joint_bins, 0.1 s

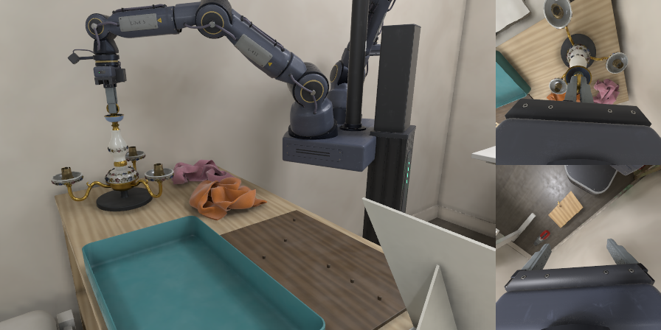R joints 49 -35 -24 119 -20 74 -9, 43 -439 346, 0 0 -100, 87 50 0, 110. L joints 36 42 12 42 -26 87 -172, 518 560 292, 0 0 -100, 59 -81 0, 6. Torso joints 573. Base. Camera -373 1233 430, 51 -81 -29, -85 -53 -2

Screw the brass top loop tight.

128 128 128 128 128 128 128 255 128 128 128 128 128 128 128 106 128 128 128 128
